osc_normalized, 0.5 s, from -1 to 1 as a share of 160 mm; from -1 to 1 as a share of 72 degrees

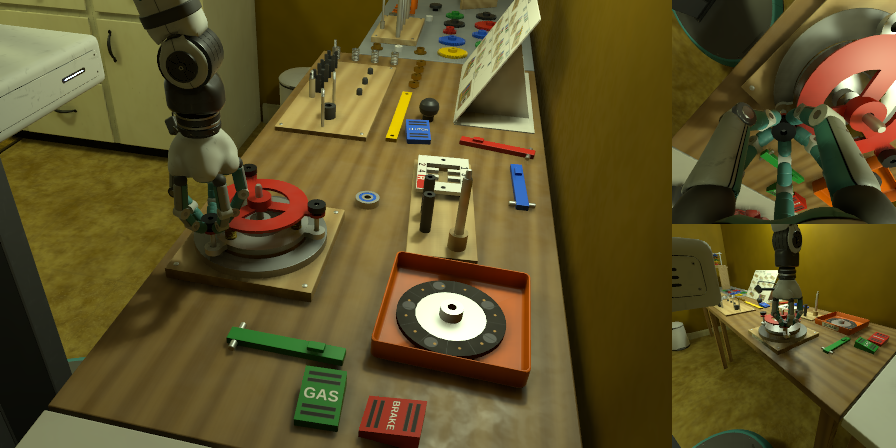R 413 62 103, 0 0 -100, 100 -4 0, 24, tips 0 -20 146, 18 -7 146, 11 16 146, -11 17 146, -19 -6 145. Camera 787 -616 613, -21 80 -56, 96 27 2

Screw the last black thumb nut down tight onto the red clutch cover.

[0.001, 0.004, 0.003, -0.004, 0.000, -0.792, 0.89, 0.000, 0.000, 0.000, 0.000, 0.000, 0.000, 0.000, 0.000, 0.000, 0.000, 0.000, 0.000, 0.000, 0.000, 0.000]
